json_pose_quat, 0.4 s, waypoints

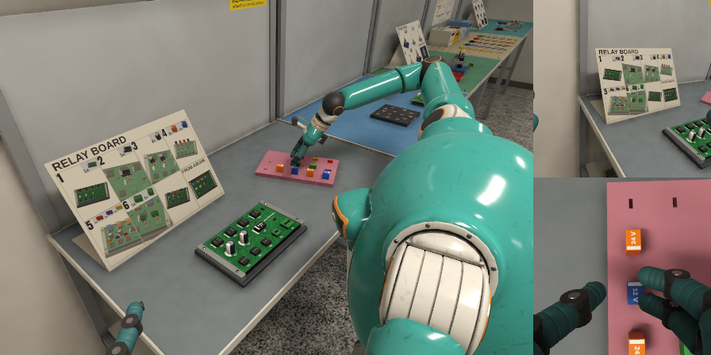R 448 -373 85, 47 9 -88, 22 -98 1, 24, tips 0 -21 146, 12 20 146, -12 20 147. L 348 478 326, 76 -64 -7, -64 -77 6, 126, tips 0 75 145, 12 -74 147, -12 -74 147. Base. Camera 61 555 664, 40 -74 -55, -88 -47 -1
{"right": {"position": [0.448, -0.373, 0.085], "rotation": [0.021, -0.963, -0.107, -0.245], "gripper": 0.024, "thumb": [0.000, -0.021, 0.146], "index": [0.012, 0.020, 0.146], "middle": [-0.012, 0.020, 0.147]}, "left": {"position": [0.348, 0.478, 0.326], "rotation": [0.251, 0.694, -0.232, 0.634], "gripper": 0.126, "thumb": [0.000, 0.075, 0.145], "index": [0.012, -0.074, 0.147], "middle": [-0.012, -0.074, 0.147]}, "base": [0.000, 0.000, 0.000]}

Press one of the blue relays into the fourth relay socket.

{"right": {"position": [0.448, -0.386, 0.066], "rotation": [0.023, -0.962, -0.099, -0.253], "gripper": 0.025, "thumb": [0.000, -0.022, 0.146], "index": [0.012, 0.020, 0.147]}, "left": {"position": [0.349, 0.479, 0.326]}}
